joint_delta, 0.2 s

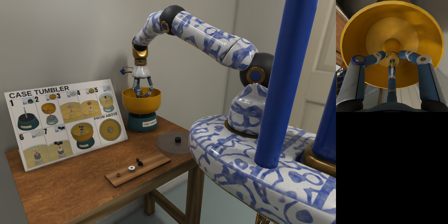R joints -13 61 -32 59 30 67 58, 667 -20 179, -1 -1 -100, 28 -96 1, 35, tips 0 -25 147, 23 12 147, -22 12 146. Torso joints 572. Base. Camera -223 613 510, 68 -63 -36, -67 -74 3

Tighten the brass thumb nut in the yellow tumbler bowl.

R524485558503443484237503t500498500i501501500m499500500 B500500500
